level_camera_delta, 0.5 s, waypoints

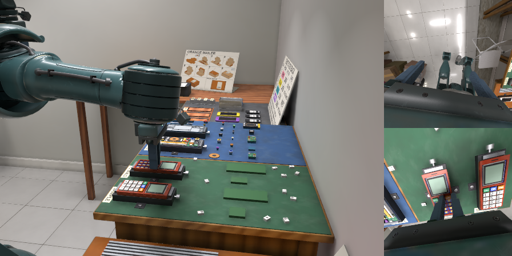R -98 385 790, 0 100 0, -15 0 -99, 17. L -560 159 1051, 0 100 0, 88 0 -47, 110. Base. Camera 428, 0 34 94, 100 0 0

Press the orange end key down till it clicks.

R499496500500500500490 L500500500 B500500500
